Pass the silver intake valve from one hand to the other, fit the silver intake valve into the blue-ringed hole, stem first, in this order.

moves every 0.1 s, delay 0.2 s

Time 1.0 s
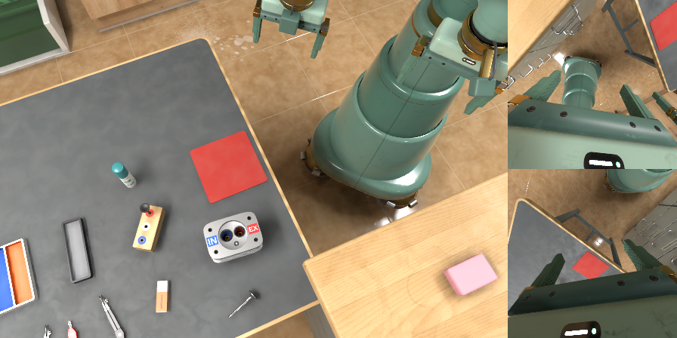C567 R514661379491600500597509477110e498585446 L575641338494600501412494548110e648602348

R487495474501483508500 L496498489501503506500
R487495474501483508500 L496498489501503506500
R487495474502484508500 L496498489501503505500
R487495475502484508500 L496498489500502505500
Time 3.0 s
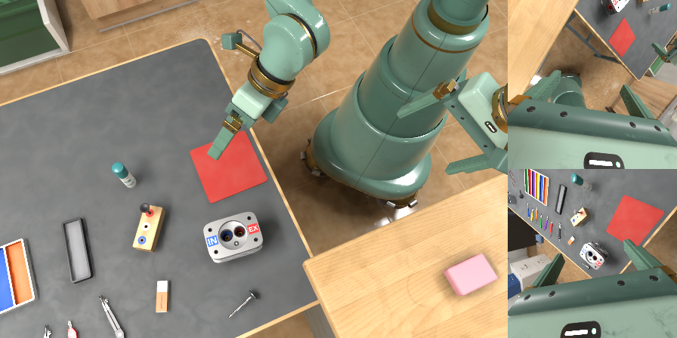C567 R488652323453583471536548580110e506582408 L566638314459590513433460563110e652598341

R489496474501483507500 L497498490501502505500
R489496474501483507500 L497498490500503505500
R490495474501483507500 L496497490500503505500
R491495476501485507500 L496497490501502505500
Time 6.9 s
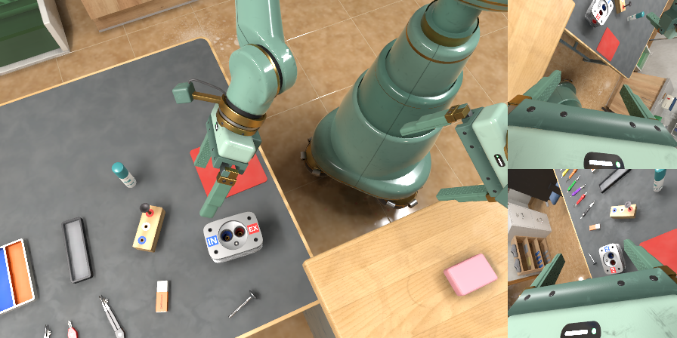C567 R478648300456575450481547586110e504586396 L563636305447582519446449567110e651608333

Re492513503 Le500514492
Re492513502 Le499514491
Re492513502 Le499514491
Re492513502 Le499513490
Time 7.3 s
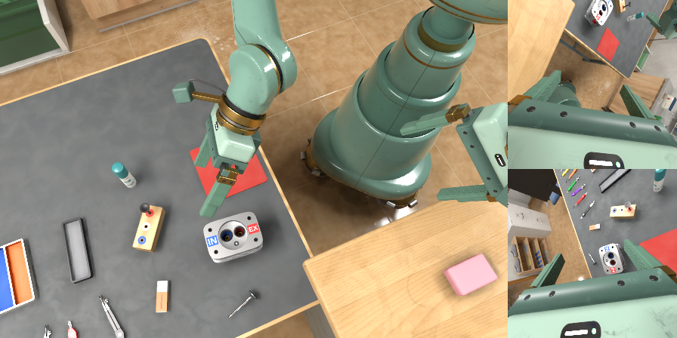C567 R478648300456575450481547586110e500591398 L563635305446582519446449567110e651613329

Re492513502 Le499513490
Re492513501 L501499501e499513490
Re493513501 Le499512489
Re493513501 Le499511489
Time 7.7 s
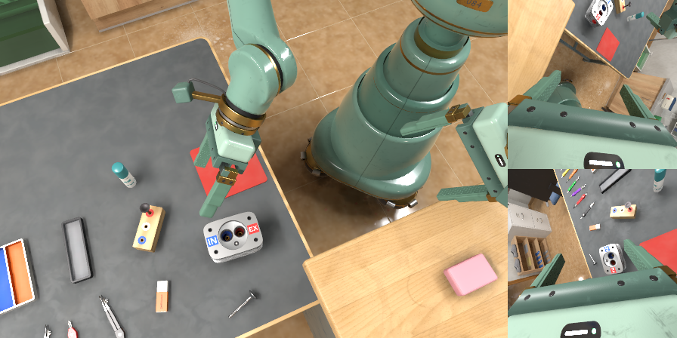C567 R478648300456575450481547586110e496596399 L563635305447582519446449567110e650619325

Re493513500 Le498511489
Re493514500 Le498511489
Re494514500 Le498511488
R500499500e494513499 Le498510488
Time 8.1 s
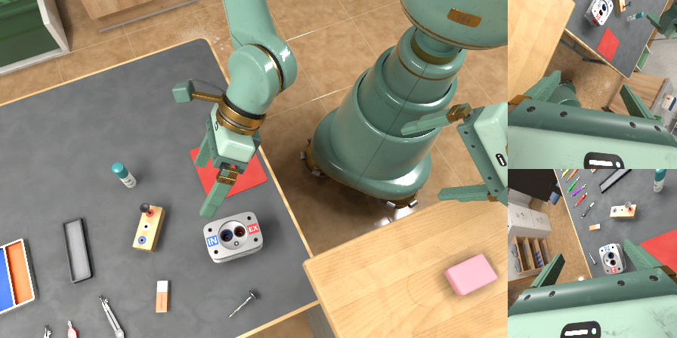C567 R478648300456575450481547586110e493602399 L563635305446582519446449567110e650624320

Re494513499 Le498510488
Re494514499 Le498509488
Re494514499 Le498509488
Re494513498 Le498508488
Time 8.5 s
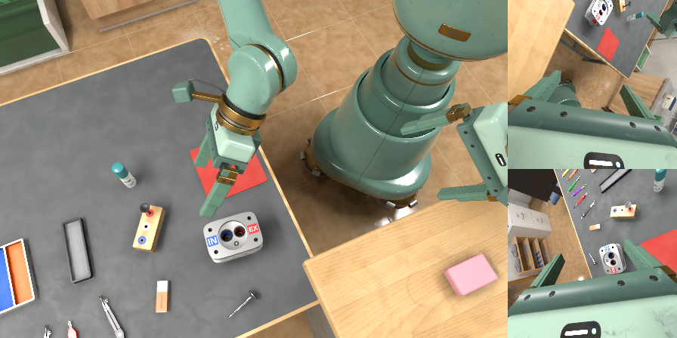C567 R478648300456575450481547586110e491608399 L563635305446582519446449567110e649629315

Re494513498 Le498508488
Re494513498 Le498508488
Re494514497 L501500501e498508488
Re494514497 Le498507488
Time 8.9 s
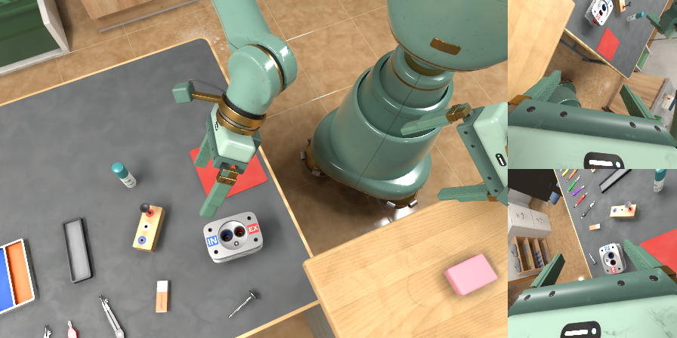C567 R478648300456575450481547586110e488614398 L563635305446582519446449567110e648632310

Re495514496 Le497507488
Re495513496 Le497506488
R501500500e495513496 Le497506489
Re495512496 Le497506489
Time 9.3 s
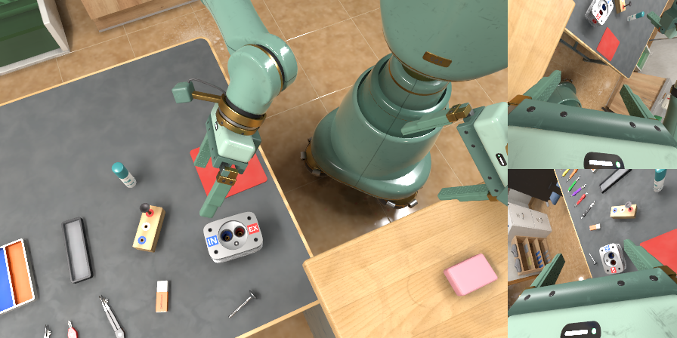C567 R478648300456575450481547586110e486619397 L563635305446582519445449567110e647636305

Re495512496 Le497506489
Re495513496 L500500501501501500500e497506489
Re495513495 Le497505489
Re495513495 Le497505489
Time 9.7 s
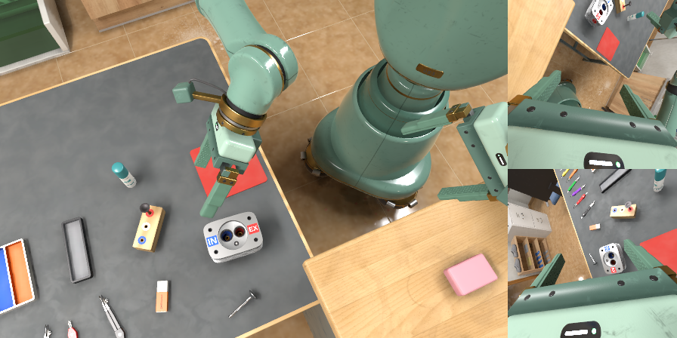C567 R478648300456575450481547586110e483625395 L563635305446582519446449567110e646638300

Re495511495 Le497505490
Re496509496 L501500501e497504492
R500500500e497508496 Le498504494
Re497508497 Le498503494
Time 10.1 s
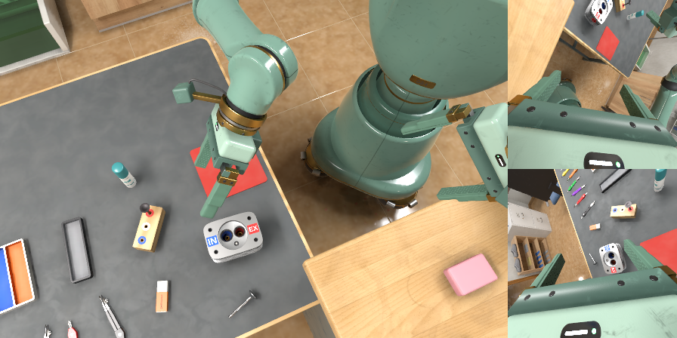C567 R478648300456575450481547586110e481630392 L563635305446582520446448566110e644640295

Re497508497 Le498503495
R500501501500500500500e497507497 Le498503495
Re498506498 Le498502496
Re498505497 L500501501e498503496
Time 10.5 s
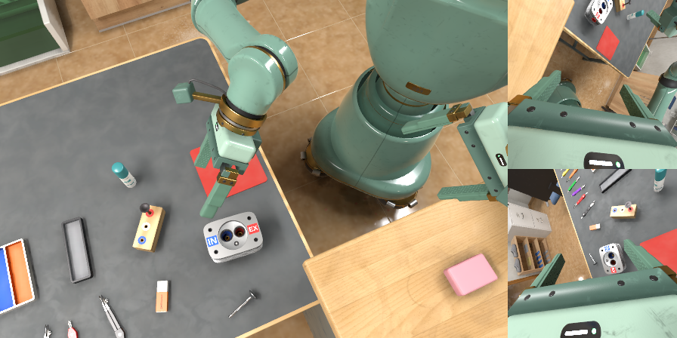C567 R478648300456575450481546586110e480633391 L563636305446582520446448566110e644641293

Le499502497
R500501500e499504498 Le499502497
Re499503498
hold
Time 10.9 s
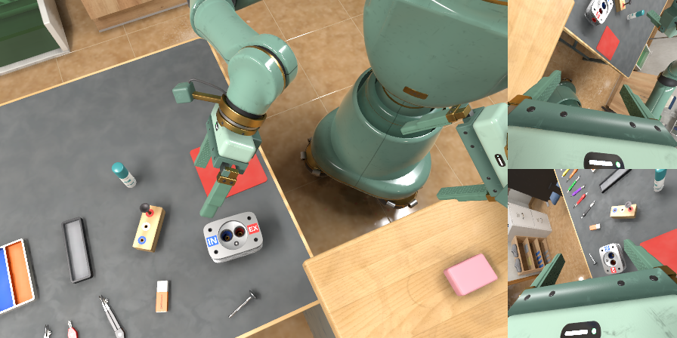C567 R478648300456575450481547586110e479635390 L563636305446582520446448566110e643642291

hold
hold
hold
hold
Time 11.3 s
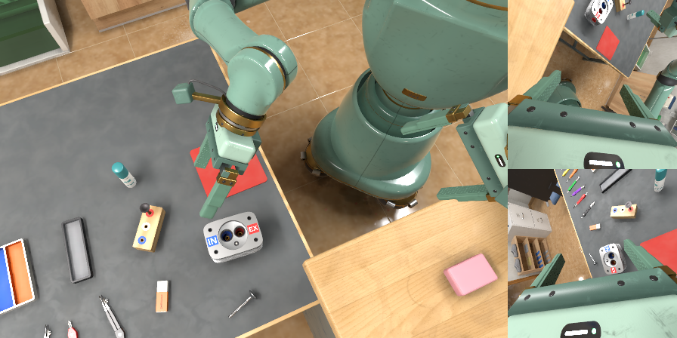C567 R478648300456575450481547586110e479636389 L563636305446582520446448566110e643642291

R501499500
Re499502499 L501499501e499501498
Le499501497
R500499501e498506497 L500499500e498501496
Re497506496 Le498501495
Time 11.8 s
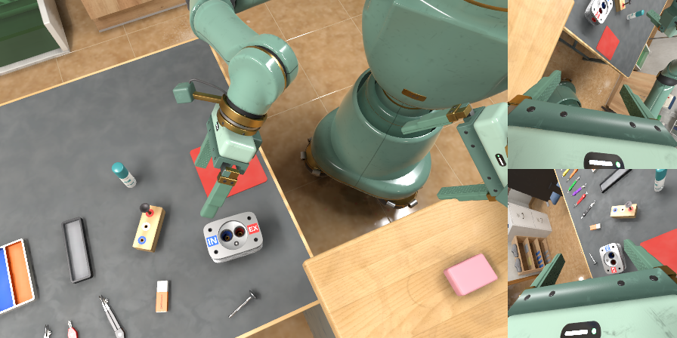C567 R478648300456575450481547586110e479636389 L563636305446582520446448566110e642642290

Re497508495 Le497501494
Re497508495 L501499501e497502494
Re497508494 Le497502494
Re497508494 Le496502493
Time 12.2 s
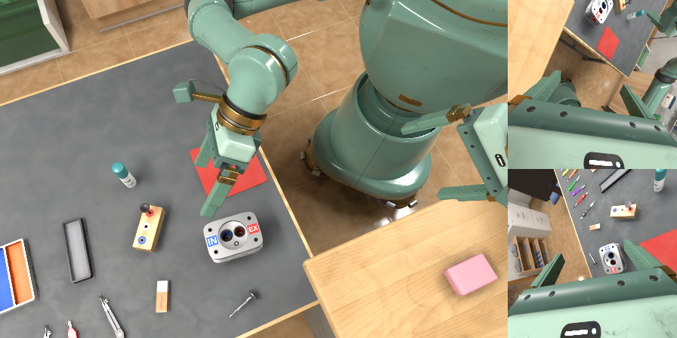C567 R478648300456575450481547586110e478639387 L563636305446582520446448566110e641643288

Re496509493 Le496502493
Re496510493 Le495503493
Re497509493 Le495503494
Re498508494 L500500501e496503495
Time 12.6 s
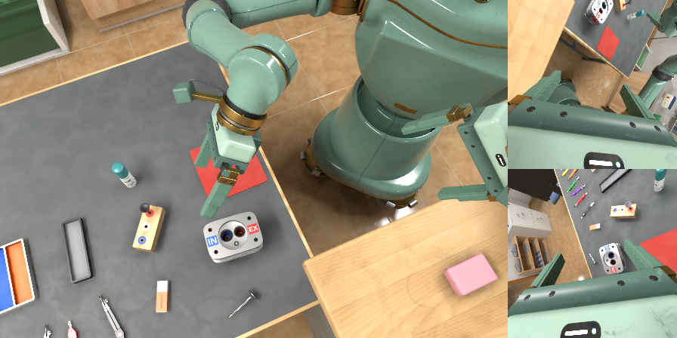C567 R478648300456575450481547586110e476643385 L563635305446582520446448566110e640643285

R501499500e498507495 Le497502496
R501500500e498506496 Le497502497
R500501500e498505497 Le498502498
R500501500 L501501501
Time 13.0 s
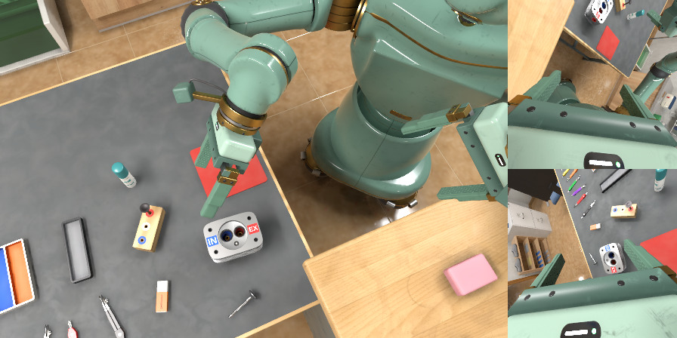C567 R478648300456575450481547586110e475646382 L563636305446582520446448566110e638645283

R500500501 L501501501
hold
L500500500
hold
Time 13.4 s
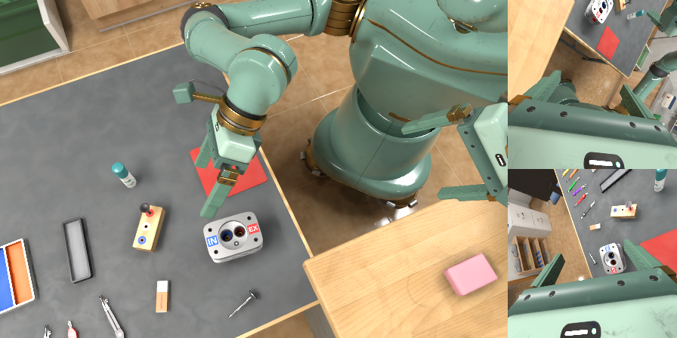C567 R478648300456575450481547586110e475647381 L563636305446582520446448566110e638645283

hold
R502503497501498500496
R503509491503496501483
R506517482506494501500
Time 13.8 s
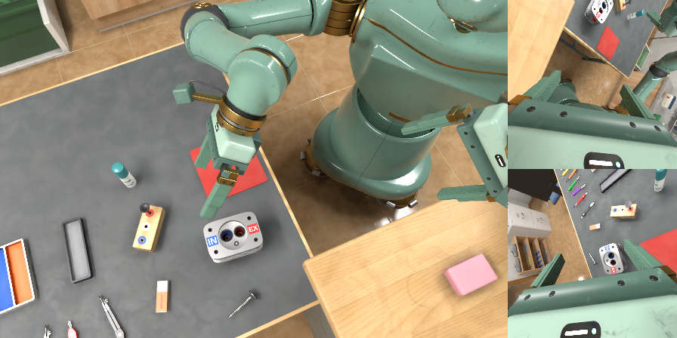C567 R478648300456575450481547586110e475647381 L563636305446582520446448566110e638645283

R509525475508491501484
R510530469510488502500
R511533466511487503484
R512535464512486503500
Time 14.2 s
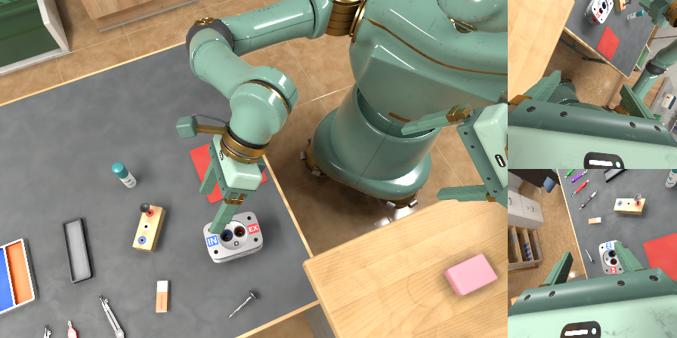C567 R481657291460579453470537588077e477650375 L563636305446582520446448566110e638645283

R512536464512486502487
R512537465512486502500
R512538466511486503496
R511540469510487503500
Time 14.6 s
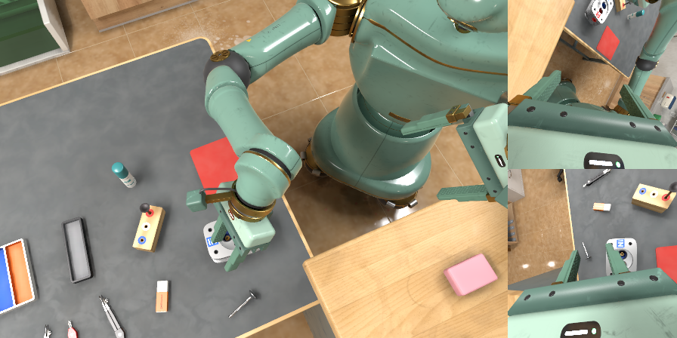C567 R486672275466586461452520585048e486657361 L563636305446582520446448566110e638645283

R509541473509489502500
R507539477508491502500
R506536481506492502500
R505526487504494502500
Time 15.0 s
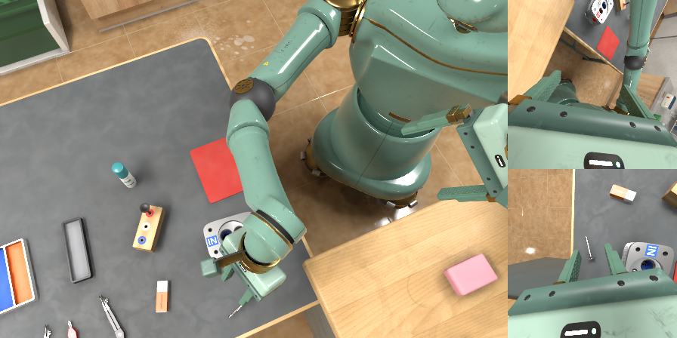C567 R490689263470590469437506578044e498662349 L563636305446582520446448566110e638645283

R503516492502497501500
R501506496
hold
hold
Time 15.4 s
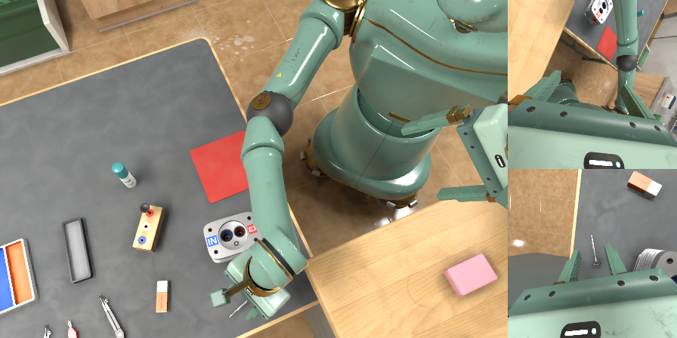C567 R492699257470591473432500573044e506665343 L563636305446582520446448566110e638645283

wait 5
R500498500
hold
R501499500500499500500
hold
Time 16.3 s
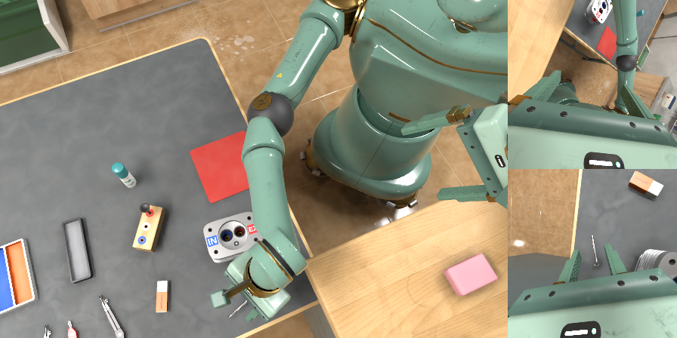C567 R491699257470591472432500573044e507665343 L563636305446582520446448566110e638645283

R500500501500500500491
R499504500
R498509499500500500485
R497516497
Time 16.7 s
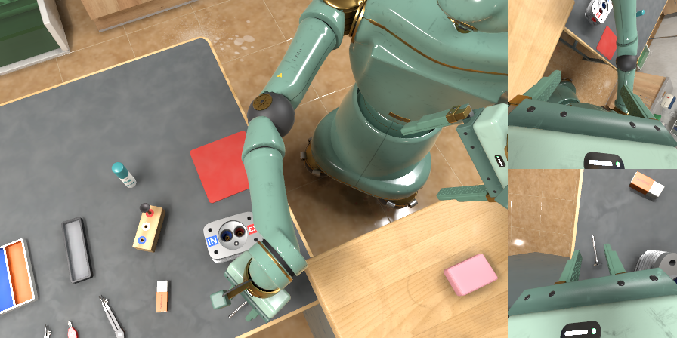C567 R492699257470591472431500573042e507665343 L563636305446582520446448566110e638645283

R497520496
R497519498500501500500
R499514500
R500508500
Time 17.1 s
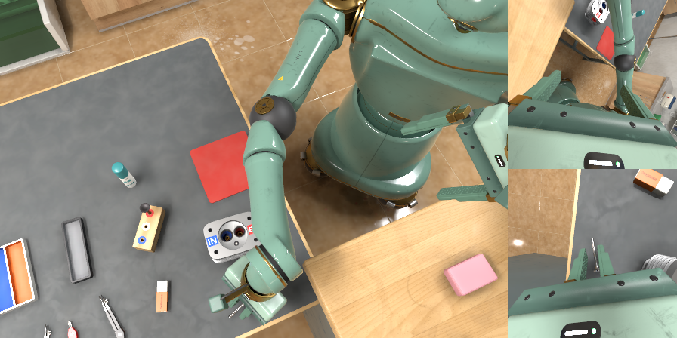C567 R490706256471591472431500573020e508667342 L563636305446582520446448566110e638645283

R500504500500500500497
R500502501
hold
hold
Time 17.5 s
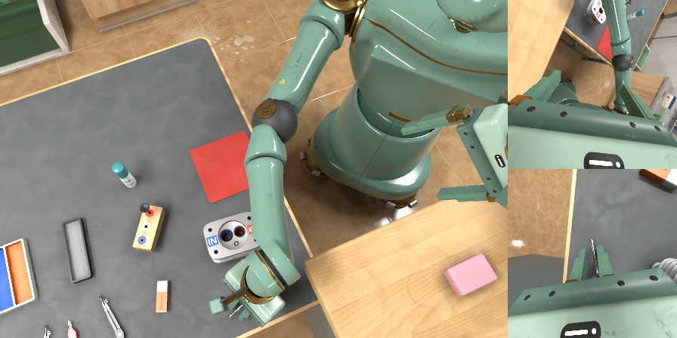C567 R490710255470592473432500573017e509669342 L563636305446582520446448566110e638645283

R500500501500500500483
hold
hold
hold
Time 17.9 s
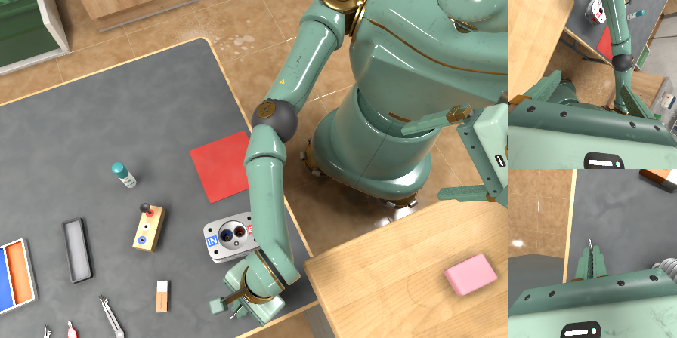C567 R490710255470591472432500573004e509669342 L563636305446582520446448566110e638645283

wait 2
R501496501
R501491501
R504480501
R508470503
R512460505
